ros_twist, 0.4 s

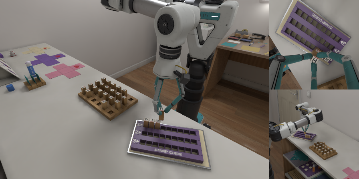R 561 47 112, 0 1 -100, 49 -87 -1, 16, tips 0 -12 199, 13 7 200, -14 8 200. Base. Camera 950 221 477, -66 -51 -56, -61 79 0

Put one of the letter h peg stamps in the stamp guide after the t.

twist: {linear: {x: 0.000, y: 0.008, z: -0.003}, angular: {x: -0.01, y: 0.01, z: -0.05}}
gripper: {position: 0.001}
thumb: {thumb_x: 0.000, thumb_y: 0.000, thumb_z: 0.000}
index: {index_x: 0.000, index_y: 0.000, index_z: 0.000}
middle: {middle_x: 0.000, middle_y: 0.000, middle_z: 0.000}
cmd_vel: {linear: {x: 0.000, y: 0.000}, angular: {z: 0.000}}
